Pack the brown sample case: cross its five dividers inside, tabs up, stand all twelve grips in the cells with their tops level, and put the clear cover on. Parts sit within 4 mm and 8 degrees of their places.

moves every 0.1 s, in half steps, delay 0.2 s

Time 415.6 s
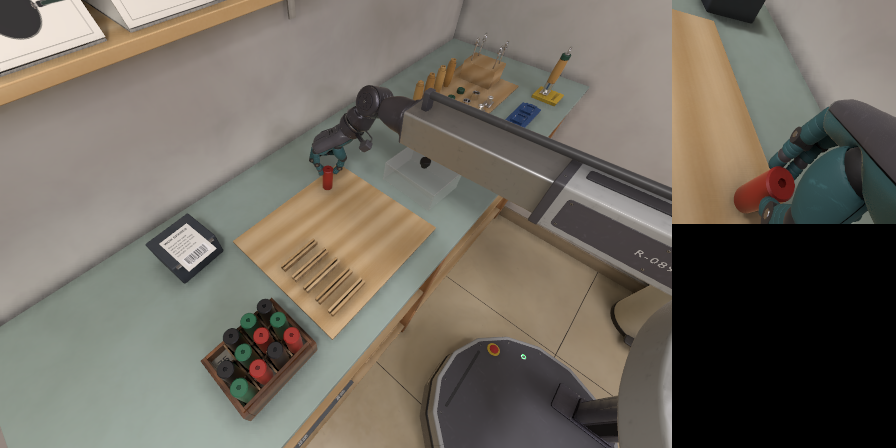C554 R492649406500600500400500508022t515528621i524565623m506565622r492530574l483531566e537597389

R500422494r500499496l501499496
R496404486r500499496l500499496
R488398473500498500500
R481402456r500499496
R475418437500498500500r500499496l500501498
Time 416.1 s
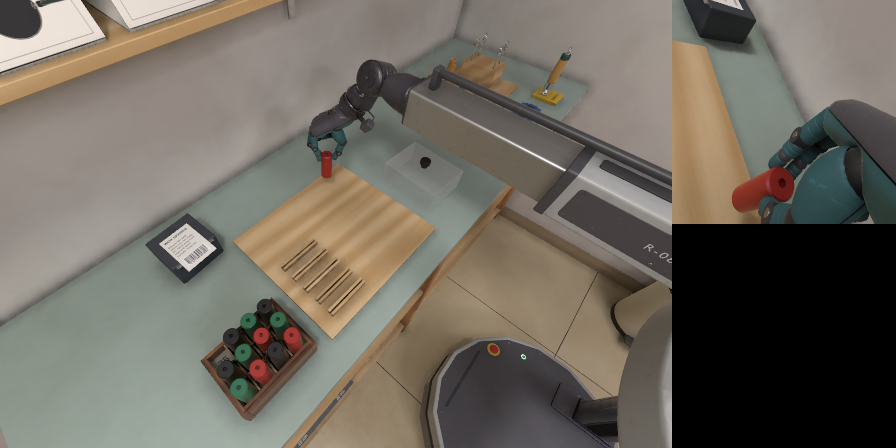C554 R492632404500600500400500508022t515527622i524565623m506565623r492529569l484530560e537585387

R471434423500496500500
R467454411
R463470403t500514496r500500497
R461484398497498501500
R460492400
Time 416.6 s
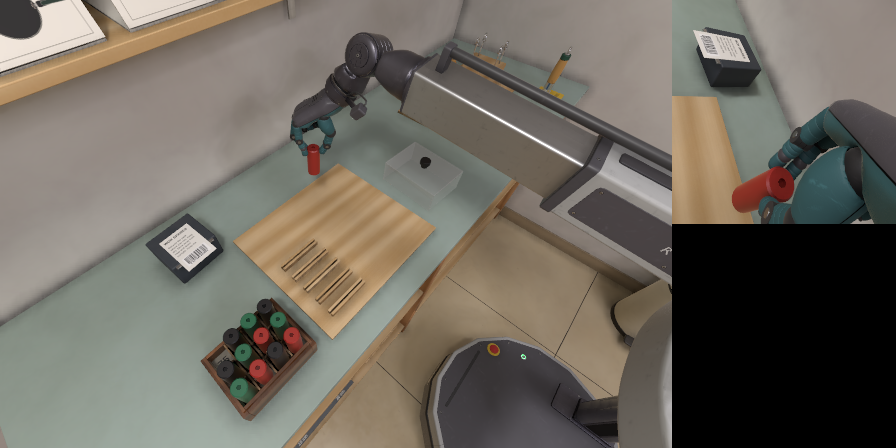C554 R484614384500600501400500506022t515527622i524565623m506565623r492528566l483531557e532568372

R461496398500498500500
R461498396500496500500
R463500399
R460500400
R461500398499498502500
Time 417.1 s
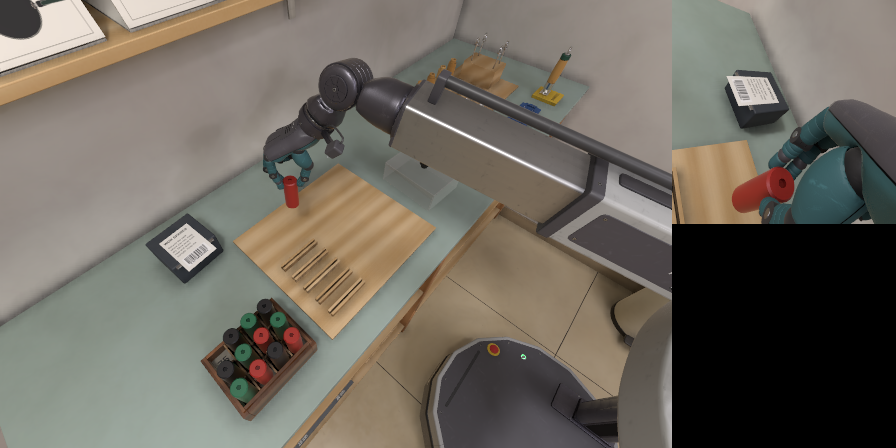C554 R474613357500600501400500503022t515527622i524565623m506565623r492528565l483531557e523566349

R461498398499496502500
R463500399
R461500398498498499500
R462500401498498499500
R461498398
